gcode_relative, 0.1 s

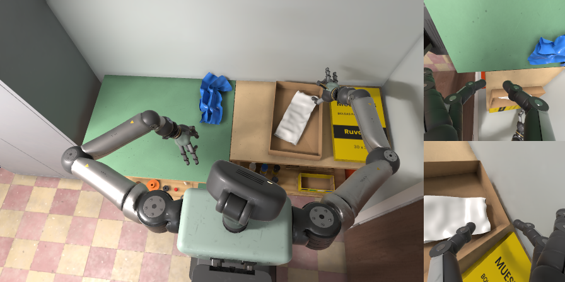R 788 -367 945, 62 28 -73, 76 -42 49, 69, tips 0 -44 145, 23 102 129, 0 43 147, -23 103 129. L 457 203 973, 16 -42 -89, 98 0 18, 30, tips 0 25 145, 23 -102 129, 0 -23 146, -23 -100 132. Base. Camera -84 -2 2150, 42 10 -90, 10 -99 -6

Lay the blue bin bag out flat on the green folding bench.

T1 G91 G1 X0.5 Y-0.1 Z1.0 A0.0 B0.0 C0.0 S69.6
T2 G91 G1 X0.0 Y0.0 Z0.0 A0.0 B0.0 C0.0 S29.8
